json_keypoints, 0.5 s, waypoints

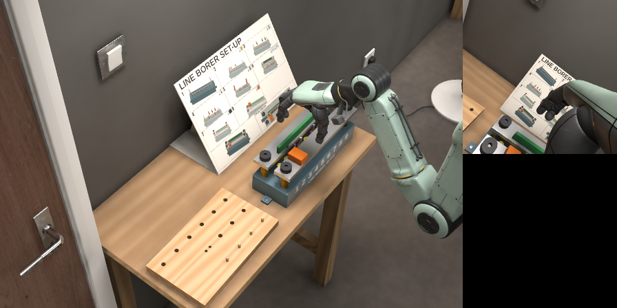R 496 -88 250, 13 0 -99, 98 -16 13, 94, tips 19 0 149, 31 112 150, 9 113 150, -14 48 79. Base. Camera 71 1035 1426, 33 -59 -73, -87 -49 0
{"arm": {"points": [480.1, -87.9, 368.8, 440.1, -79.3, 242.5, 551.4, -97.2, 257.2], "thumb": [19.4, -0.3, 148.6], "index": [31.0, 112.4, 150.1], "middle": [8.6, 112.6, 150.2], "ring": [-13.7, 48.4, 79.4]}, "base": [0.0, 0.0, 0.000]}

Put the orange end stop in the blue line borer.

{"arm": {"points": [480.5, -88.0, 372.8, 429.5, -77.7, 245.2, 562.0, -98.8, 262.3], "thumb": [19.4, -13.0, 147.7], "index": [31.1, 125.2, 149.1], "middle": [8.6, 126.0, 150.2], "ring": [-13.7, 48.9, 79.2]}}
